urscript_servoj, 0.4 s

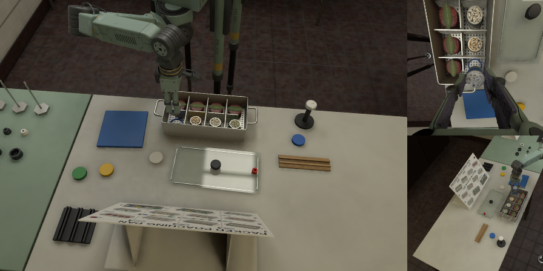R joints 40 113 -66 116 -58 100 -24, 567 159 136, 0 0 -100, 96 29 0, 38. Torso joints 609. Base. Camera 1162 516 933, -53 -22 -82, -39 92 0
servoj([0.7029, 1.9747, -1.1454, 2.0183, -1.0210, 1.7473, -0.4109])
rq_move(175)
set_torso([0.609])
set_base([0.000, 0.000, 0.0000])

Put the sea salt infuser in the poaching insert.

servoj([0.7038, 1.9468, -1.1862, 2.0617, -1.0592, 1.7092, -0.3966])
rq_move(181)
set_base([0.000, 0.000, 0.0001])
